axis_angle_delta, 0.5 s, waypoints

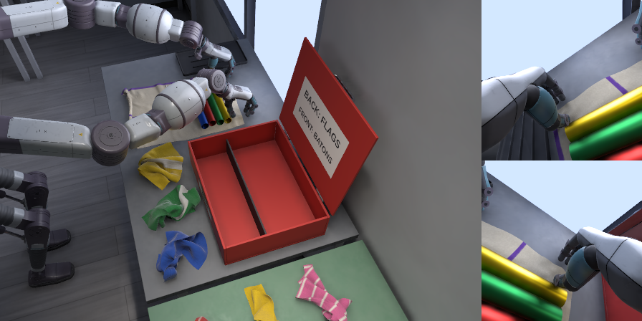R 1028 -63 26, 1 0 -100, 100 1 1, 36, tips 21 30 153, 30 86 155, 6 87 155. L 1028 191 24, 0 1 -100, -100 0 0, 36, tips 21 -30 153, 30 -86 155, 6 -86 155. Base. Camera 635 -1239 1254, 20 59 -78, 95 -32 0

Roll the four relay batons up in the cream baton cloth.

right position: -0.4 -0.1 -0.7; gripper: 3.6; thumb: 0.0 0.0 0.0; index: 0.0 0.0 0.0; middle: 0.0 -0.1 0.0
left position: -0.3 0.0 -0.7; gripper: 3.6; thumb: 0.0 0.0 0.1; index: 0.0 0.0 0.0
base: 0.0 0.0 0.0
